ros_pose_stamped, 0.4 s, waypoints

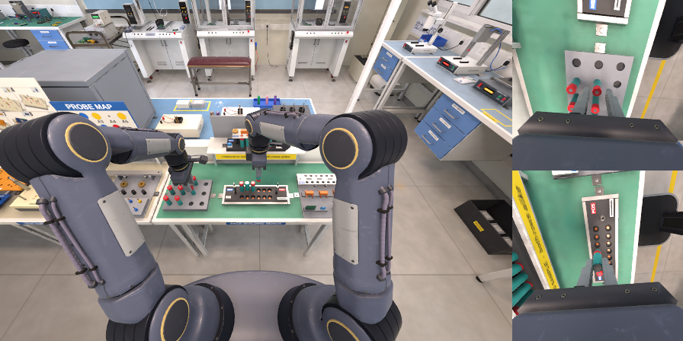R 504 -10 149, 0 0 -100, -100 0 0, 17. L 486 268 83, 0 0 -100, -100 0 0, 30. Base. Head 0 50. Camera 50 1 696, 64 0 -77, 0 -100 0
right_pose: {position: {x: 0.5038, y: -0.0097, z: 0.1494}, orientation: {x: -0.707, y: 0.707, z: 0.000, w: 0.002}}
right_gripper: {position: 0.0168}
left_pose: {position: {x: 0.4857, y: 0.2683, z: 0.0826}, orientation: {x: -0.706, y: 0.708, z: 0.000, w: 0.000}}
left_gripper: {position: 0.0298}
base: {forward: 0.0000, left: 0.0000, turn_left: 0.000}
head: {pan: -0.001, tilt: 0.871}

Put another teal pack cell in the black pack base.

right_pose: {position: {x: 0.5045, y: -0.0097, z: 0.0911}, orientation: {x: -0.707, y: 0.707, z: 0.003, w: -0.001}}
right_gripper: {position: 0.0000}
left_pose: {position: {x: 0.4864, y: 0.2684, z: 0.0626}, orientation: {x: -0.706, y: 0.708, z: 0.000, w: 0.000}}
base: {forward: 0.0001, left: -0.0002, turn_left: 0.000}
